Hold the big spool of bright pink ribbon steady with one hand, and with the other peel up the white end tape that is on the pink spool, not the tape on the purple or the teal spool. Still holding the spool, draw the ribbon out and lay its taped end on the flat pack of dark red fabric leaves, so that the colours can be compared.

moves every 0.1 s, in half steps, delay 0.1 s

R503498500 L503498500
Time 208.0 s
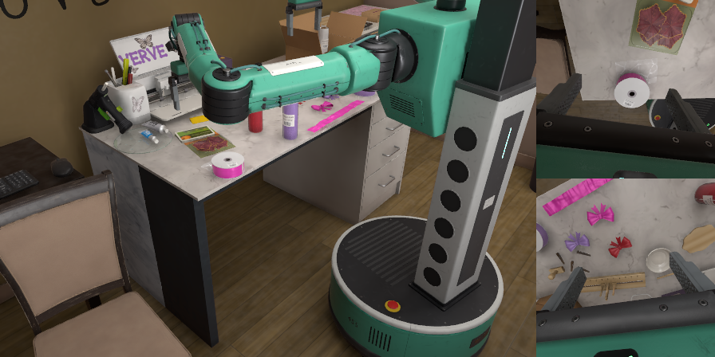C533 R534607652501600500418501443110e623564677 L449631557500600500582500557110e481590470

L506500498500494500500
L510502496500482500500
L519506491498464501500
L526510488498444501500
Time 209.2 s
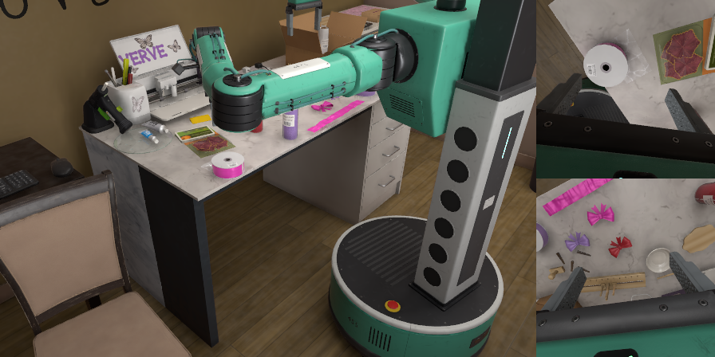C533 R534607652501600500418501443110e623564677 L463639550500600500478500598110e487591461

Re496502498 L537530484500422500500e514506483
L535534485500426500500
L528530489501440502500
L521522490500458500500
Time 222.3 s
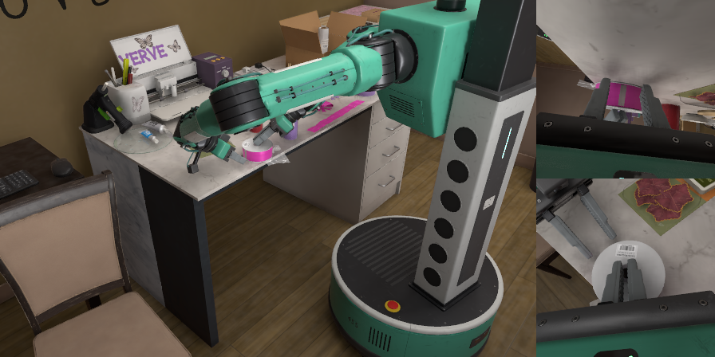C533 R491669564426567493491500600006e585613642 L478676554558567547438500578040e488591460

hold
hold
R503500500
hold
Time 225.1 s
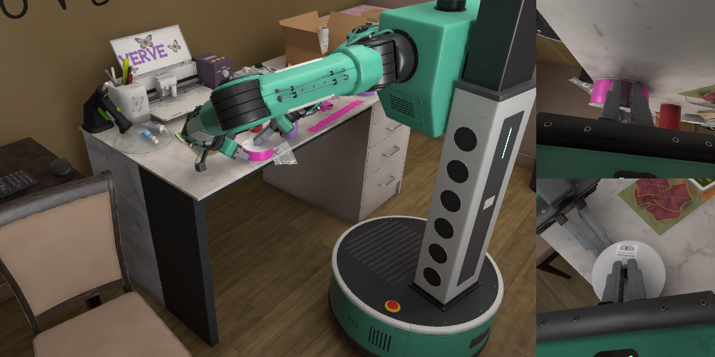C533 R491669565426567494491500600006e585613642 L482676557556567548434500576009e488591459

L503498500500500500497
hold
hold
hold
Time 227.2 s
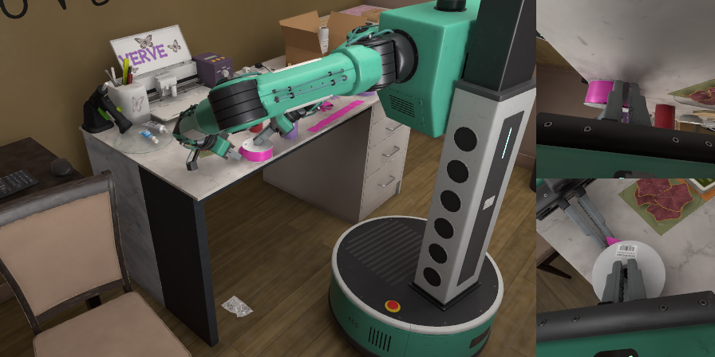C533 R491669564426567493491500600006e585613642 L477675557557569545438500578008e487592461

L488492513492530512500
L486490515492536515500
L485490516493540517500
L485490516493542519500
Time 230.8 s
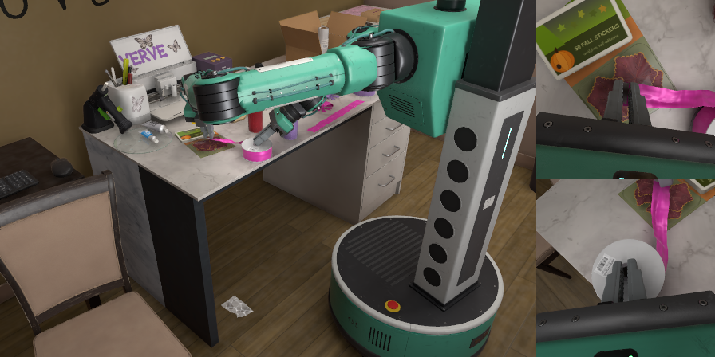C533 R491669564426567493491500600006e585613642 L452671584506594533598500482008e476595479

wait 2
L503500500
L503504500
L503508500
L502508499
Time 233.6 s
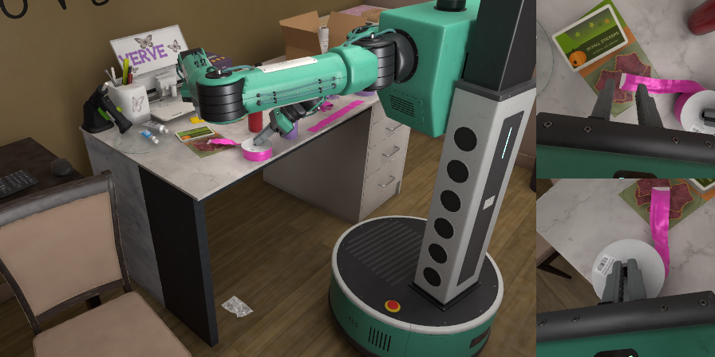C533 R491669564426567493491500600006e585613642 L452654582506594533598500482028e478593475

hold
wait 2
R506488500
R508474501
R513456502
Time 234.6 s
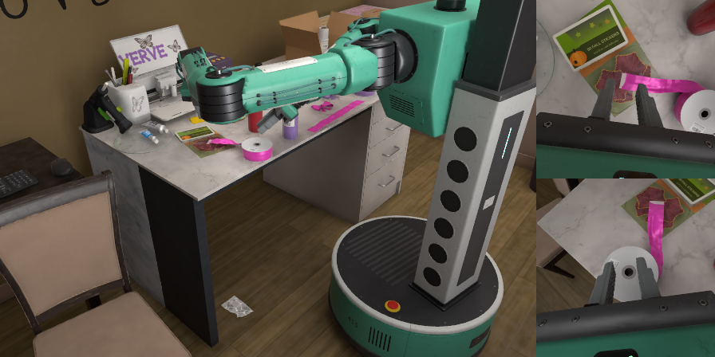C533 R495656565426567494491500600027e586607645 L452653582506594533598500482028e478593475

R511466501
R506482500
R504492499
hold
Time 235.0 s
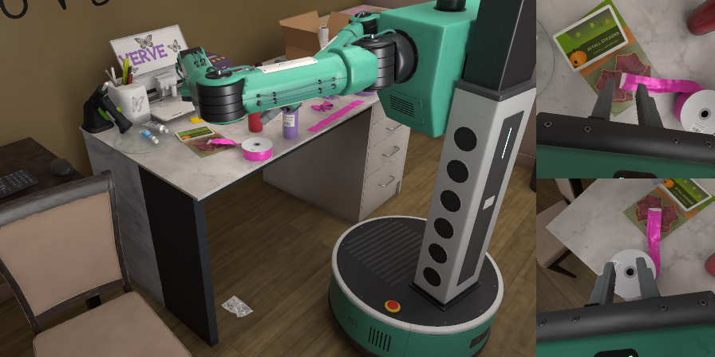C533 R496650565426567493491500600027e586603647 L452653582506594533598500482028e478593475

hold
R505492503 L508498488498500501540
R511484509 L514498477496500501540
R520470517 L526496456493500501540
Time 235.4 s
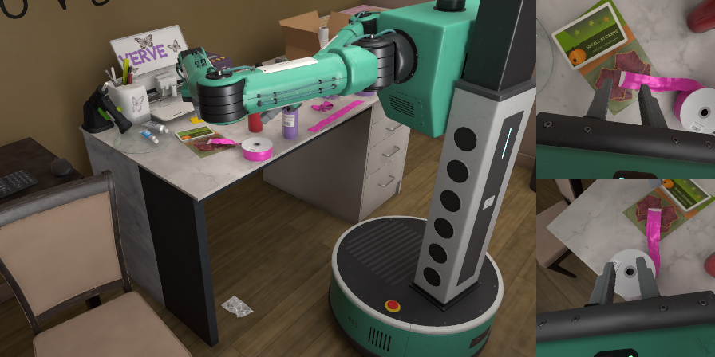C533 R497650565426567493491500600027e586602647 L452653581506594533598500482035e478593475

R527456525499500498500 L537496439491500502540
R534442534500500497500e524460537 L544498419487500503534
R543430540500500497500e530452540 L550498409484500503500
R546424544500500497500e536448545 L553498406486500502500e547488435
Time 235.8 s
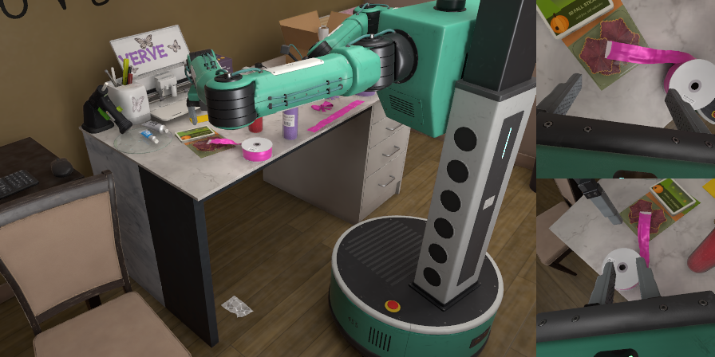C533 R502641570427568493491500600027e590597653 L459653569504596526598500482109e484591465

R548422546500500497500 L554498403486500502500
R551422546500500497500 L552500404484500503500
R552420548500500497500 L551494406484500503500
R555428551 L552496404483500502500
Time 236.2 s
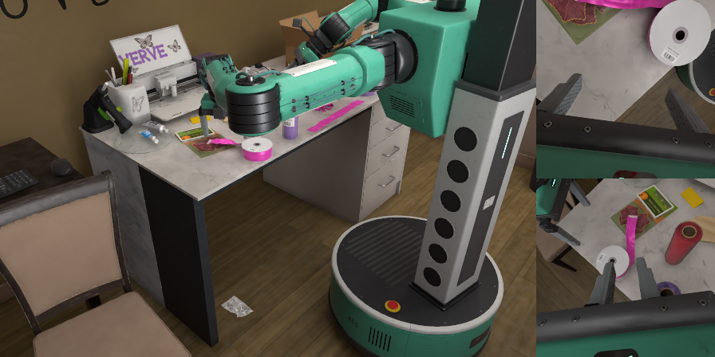C533 R513623581428569493491500600027e599586663 L471653546502599514598501483109e495588451

R556432549500500497500 L552498407483500502500e563486445
R560436551 L547498417486500502500
R563440554e569462540 L541498428489500502500
R561442555 L529498448490500501500
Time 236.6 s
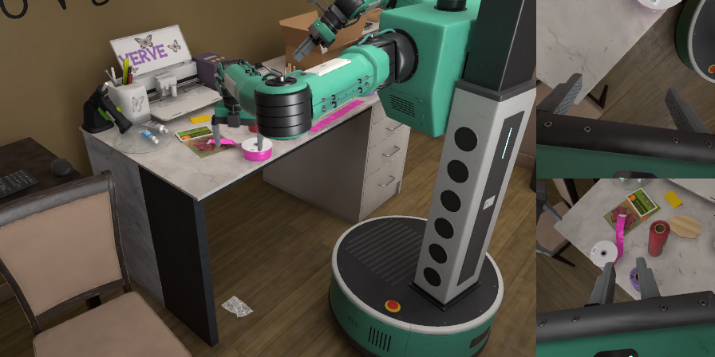C533 R524609592429570493491500600027e611578673 L481653528500600504598501483109e509584439

R560446551 L519496467
R551456543 L508498485
R541466536
R529474525 L502498499
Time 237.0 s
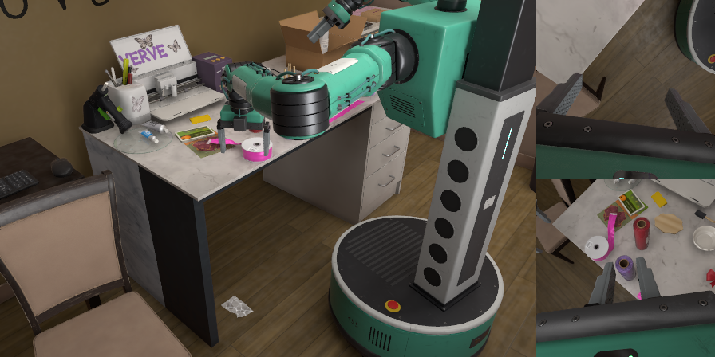C533 R535600602429570493491501600027e626573681 L484653522500600501598500483109e516583435

R519484516
R510492505
hold
hold
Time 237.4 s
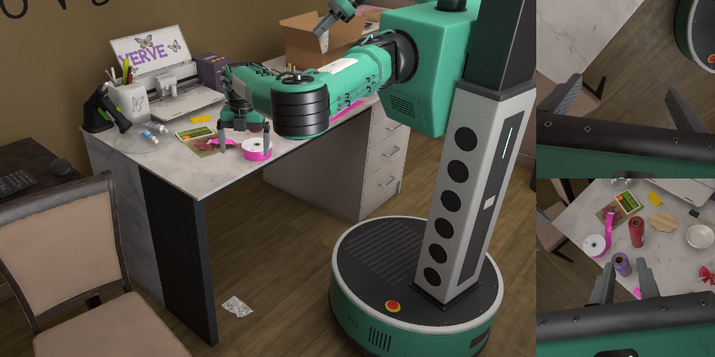C533 R539596606430571493491501600027e632572683 L484653521500600500598500483109e516582435

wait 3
R503498497
hold
R504498499
hold
hold
L508504493498500501460
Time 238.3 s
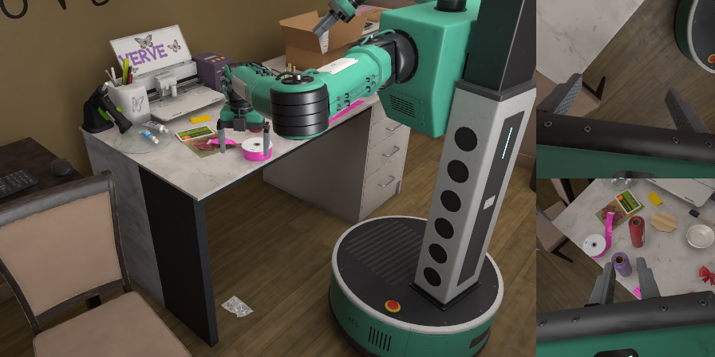C533 R539596606430571493491501600027e632572683 L484653522500600500598500483109e516582435

L512510487498500501460
L522520476500500500460
L531530465500500500460
L543542455500500500465e550486472
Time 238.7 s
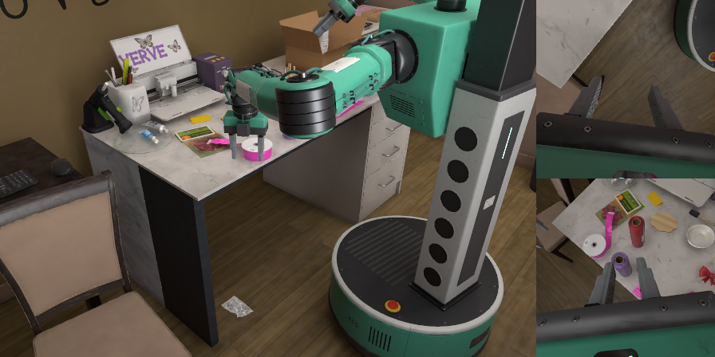C533 R539596606430571493491501600027e632572683 L487657518500600500598500483052e519581434

L549554447e554488477
L546568449e542486482
L541578456e522490492
L532588467e496500501
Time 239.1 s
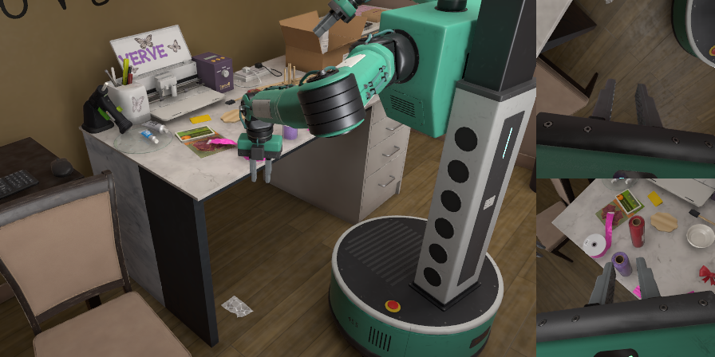C533 R539596606430571493491501600027e632572683 L495668509500600500598500483027e529578429

L524600476e472514508
R502500499 L517610483e449528520
L514614488e436534527
L511614491e412528548
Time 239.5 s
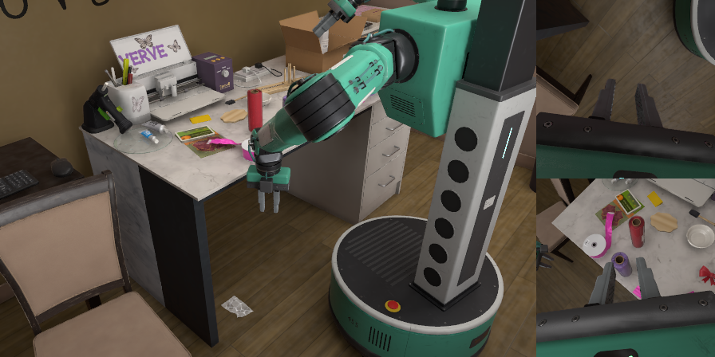C533 R539596606430571493491501600027e632572683 L501692503500600500598500483027e525581431

L511616491e384518574
L511616491e368518598
L511614491e373534613
L511612491e390552614
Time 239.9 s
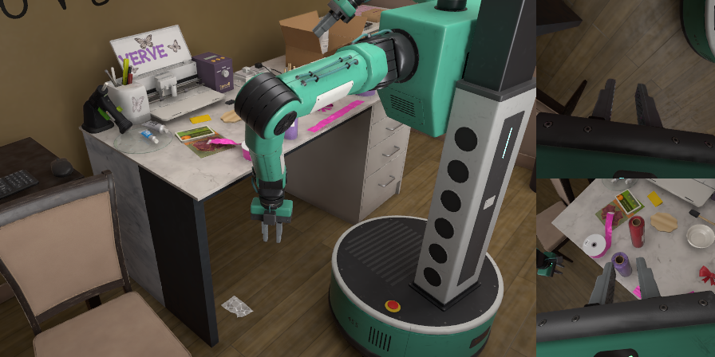C533 R539596606430571493491500600027e632572683 L503718501500600500598500482027e502586445

L511608491e413568610
L510592494e441568591
L509572495498500501500e467564563
L506550495e485546534
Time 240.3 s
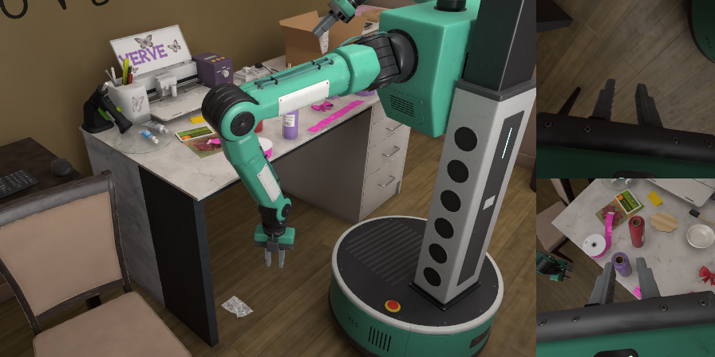C533 R539596606430571493491501600027e632572683 L505740500500600500598500482027e483598467

L505530496
L502512499
hold
hold
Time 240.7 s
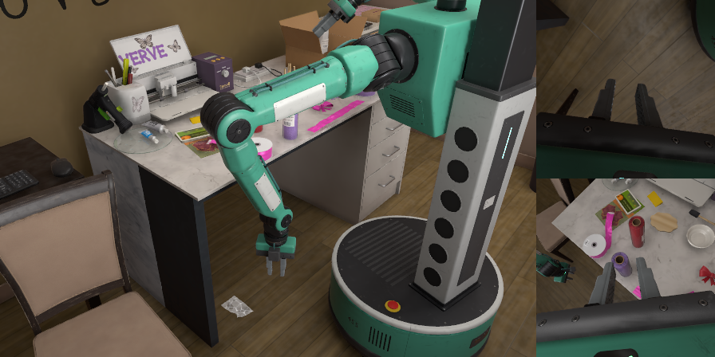C533 R539596606430571493491501600027e632572683 L505746499500600499598500482027e480605472

hold
L501498502
L501500502
L502502506501502502500
L502504509501504502500
L503504513502504499500e503512500
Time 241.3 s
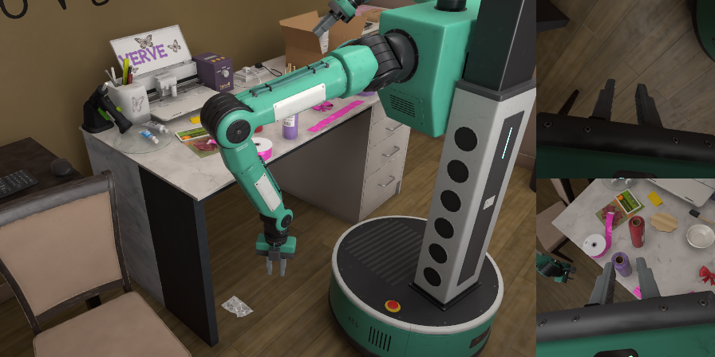C533 R539596606430571493491501600027e632572683 L505746500499600500598501481027e480606473

L506506516502504499500e504516499
L507510518501504502500e503518500
L507512523501504502500e503522503
L510514523503504500500e504524502
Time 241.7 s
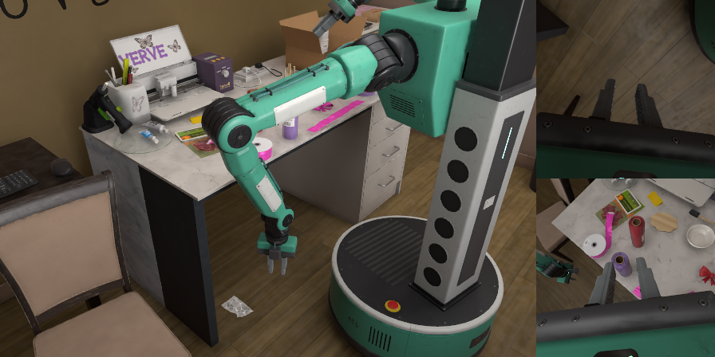C533 R539596606430571493491501600027e632572683 L506748504499600501598501479027e481609473

L511514525503506500500e507526499
L514516525e507528499
L517516525502504499500e512532495
L518516524e515532490
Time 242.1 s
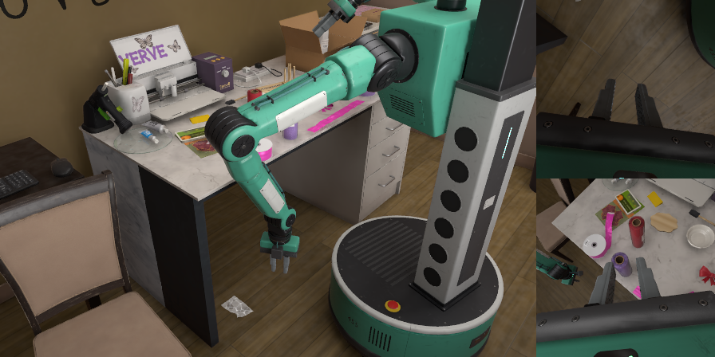C533 R539596606430571493491501600027e632572683 L509752509500600502597501476027e482614473

L517516520e516530488
L517516517503500500500e518530487
L516514512e520528483
L515514508502498499500e523526480
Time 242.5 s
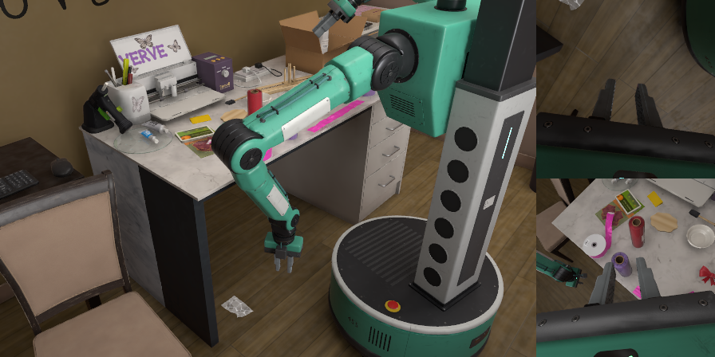C533 R539596606430571493491501600027e632572683 L512756513501600503597500475027e485621471

L511512504500496500500e524524479
L510510499e526522478
L509510495498496501500e524520476
L506508492e524516476
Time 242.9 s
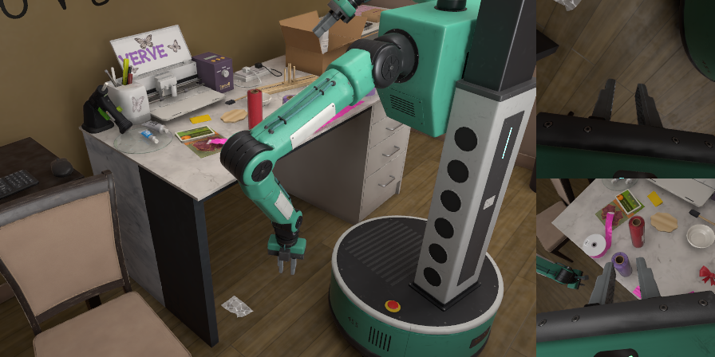C533 R539596606430571493491501600027e632572683 L514758514501600503597500477027e490626466

L504506489497496500500e523512478
L501504486497494500500e521508479
L499502487e518506481
L501502489498496501500e517506483
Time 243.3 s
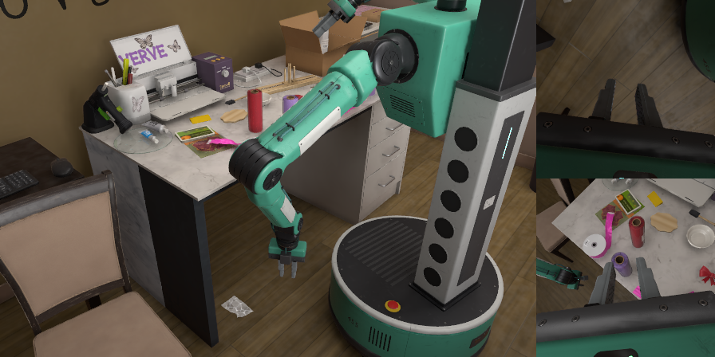C533 R539596606430571493491501600027e632572683 L515760511501600501598499480027e495628461

L499500490e514504488
L499500490498498501500e511502491
L499498493
hold
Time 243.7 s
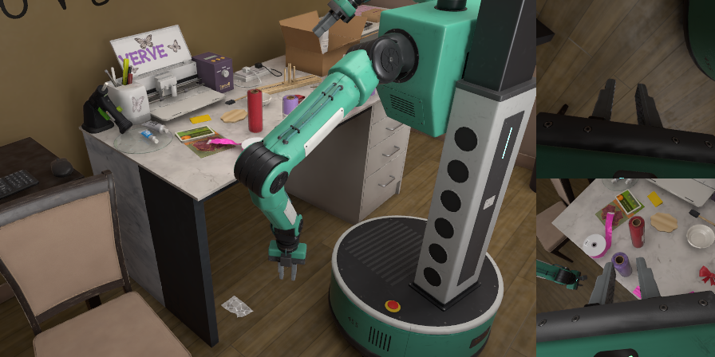C533 R539596606430571493491501600027e632572683 L514761509501600500598500482027e498629458

hold
hold
R503500500 L502502499
R503508500e500508500 L502508499e502512499
R503518500e500518500 L501518502e502522499
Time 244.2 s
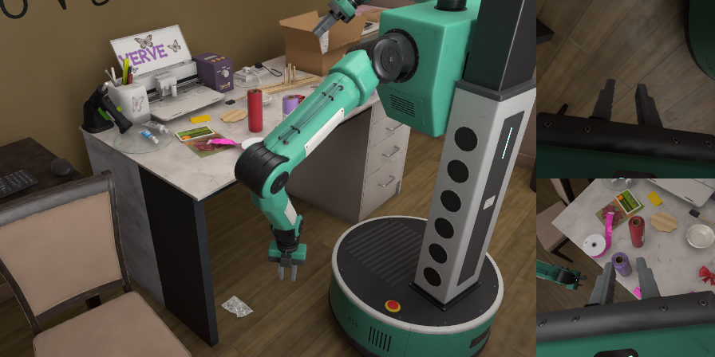C533 R539597606430571493491501600027e632572683 L514761509500600500598500482027e499629458

R504526499e499528498 L501526502e500530500
R503534500e499536498 L500534500e498536501
R502542499e497544500 L502542499e501544502
R502550499e497548500 L502550499e504552502
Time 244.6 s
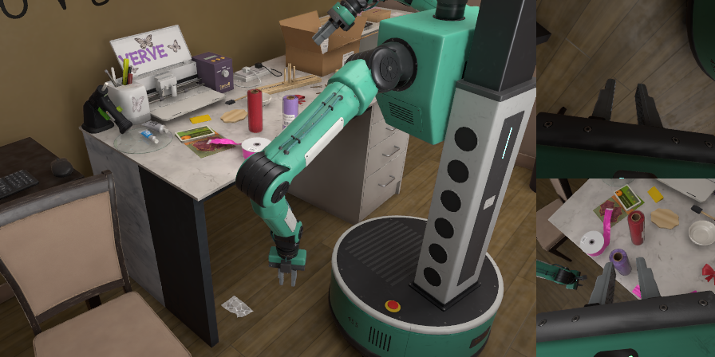C533 R539604606430571493491500600027e632577683 L514768509500600500598500482027e499635458

R504548499e498548501 L502548499e503550500
R503544500e500546500 L500544500e501548502
R503540500e499544498 L500538500e500542500
R503540500e499544498 L500540500e500544500
